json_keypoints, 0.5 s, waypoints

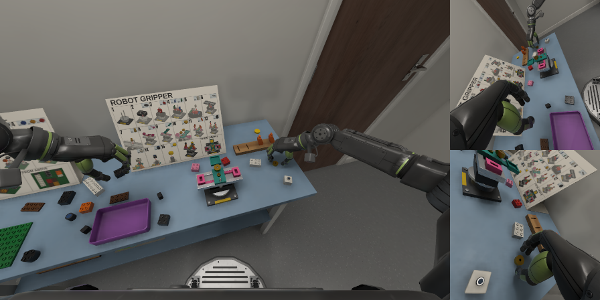R 518 -224 855, 1 0 -100, 50 87 0, 35, tips 15 22 124, 24 72 126, 6 71 125, -10 41 66, -22 39 60. L 339 298 1036, 1 -1 -100, -62 78 -1, 31, tips 15 -24 124, 24 -70 126, 6 -70 125, -10 -40 66, -21 -39 59. Base. Head 0 49. Camera 99 1 1403, 66 0 -75, 0 -100 0
{"right": {"points": [516.6, -224.3, 975.2, 504.2, -248.1, 855.1, 531.3, -200.7, 855.3], "thumb": [14.7, 21.9, 124.5], "index": [23.8, 71.6, 125.7], "middle": [6.0, 71.4, 125.5], "ring": [-9.8, 40.5, 65.7], "little": [-21.7, 39.2, 59.5]}, "left": {"points": [337.9, 299.1, 1156.3, 322.7, 318.3, 1036.1, 354.6, 278.3, 1036.5], "thumb": [14.9, -23.9, 124.3], "index": [23.7, -70.1, 125.7], "middle": [6.2, -69.9, 125.5], "ring": [-10.0, -40.1, 66.0], "little": [-21.5, -38.9, 59.5]}, "base": [0.0, 0.0, 0.000], "head": [0.000, 0.851]}

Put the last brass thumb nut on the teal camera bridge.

{"right": {"points": [517.9, -223.8, 973.0, 505.4, -247.2, 852.9, 532.9, -200.7, 853.2], "thumb": [14.6, 22.4, 124.3], "index": [24.2, 71.7, 125.0], "middle": [6.0, 71.6, 125.5], "ring": [-9.8, 40.5, 65.1], "little": [-20.6, 38.7, 58.8]}, "left": {"points": [337.4, 305.9, 1157.5, 321.8, 325.9, 1037.4, 354.6, 286.4, 1037.6], "thumb": [15.5, -23.9, 124.6], "index": [23.9, -70.3, 125.7], "ring": [-10.0, -40.2, 66.1], "little": [-21.1, -39.3, 59.1]}, "base": [0.1, -0.2, 0.000], "head": [-0.002, 0.850]}
